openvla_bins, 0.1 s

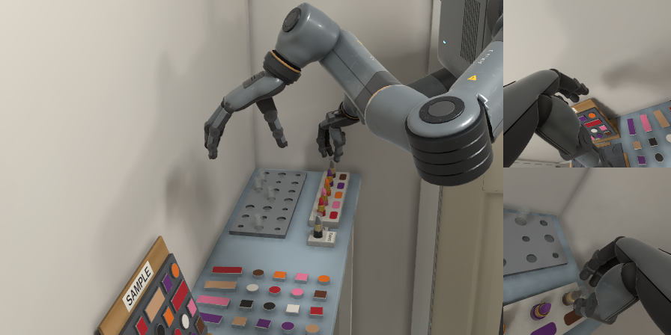R 214 -35 1833, 4 91 42, -46 -35 82, 28, tips 16 25 123, 26 69 125, 6 69 124, -13 41 65. L -7 -43 1184, 4 91 42, 100 -6 3, 96, tips 17 13 122, 29 -106 123, 6 -107 125, -18 -107 121. Base. Camera 821, -4 -91 -42

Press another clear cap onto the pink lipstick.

116 129 121 128 128 128 73 128 128 128 128 128 128 128 128 128 128 128 128 128 128 128 128 128 128 255 128 128 128 128 128 128 128 128 128 128 128 128 128 128 128
